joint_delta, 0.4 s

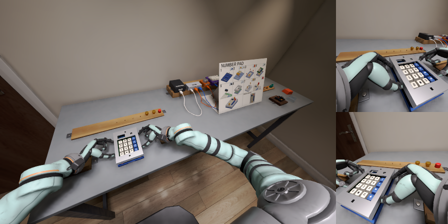R joints 26 45 -30 128 51 -58 94, 457 -67 39, 2 78 -62, 100 -2 0, 39, tips 9 4 104, 10 74 105, 5 37 61. L joints 30 46 -34 126 50 -54 96, 459 55 38, -1 -79 -62, -100 1 0, 33, tips 10 -8 104, 11 -70 105, 6 -37 61. Torso joints 189. Base. Camera 175 -36 489, 62 -34 -71, -40 -91 8

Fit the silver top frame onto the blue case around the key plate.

R496493491486494513487499t504500500i502498501m500500500 L492491491485491521482499t503500500i502501500m500500500 B500500500
